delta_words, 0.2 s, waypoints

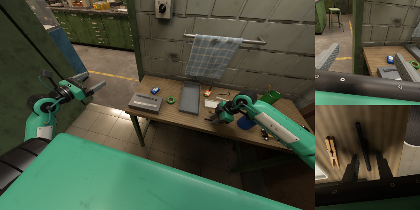R 327 545 321, -27 96 7, -25 1 -97, 34. L -306 319 417, 49 11 86, 86 6 -50, 110. Base. Camera 1359, 0 78 62, 100 0 0

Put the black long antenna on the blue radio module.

R right 0 close 34 L right 0
